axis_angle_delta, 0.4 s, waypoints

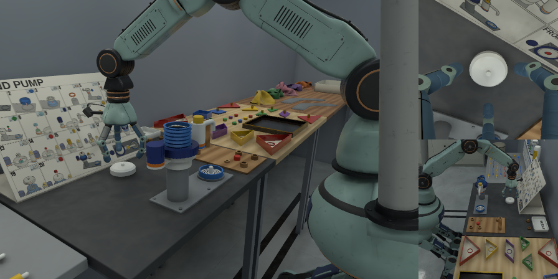R 554 155 63, 0 0 -100, -4 -100 0, 82, tips 0 -49 147, 43 25 147, -43 25 147. Base. Camera -79 701 376, 50 -81 -31, -84 -54 4

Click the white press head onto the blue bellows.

position: -0.1 -0.1 -4.4; gripper: 8.2; thumb: 0.0 0.0 0.0; index: 0.0 0.0 0.0; middle: 0.0 0.0 0.0
base: 0.0 0.0 0.0
